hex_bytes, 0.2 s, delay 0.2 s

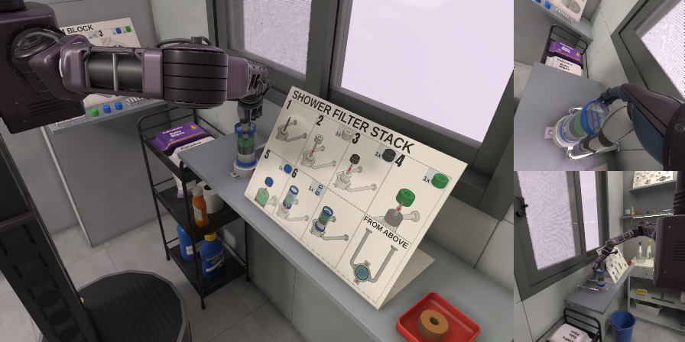R -33 450 827, 0 100 -1, -5 1 100, 67, tips 13 0 105, 20 79 105, 5 79 105, -8 34 55, -17 33 50. Base. Camera 587, 0 58 81, 100 1 0

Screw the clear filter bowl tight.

80180A7FD7F77FF41E2B3800800800800800800800800800800800800800800800800800800
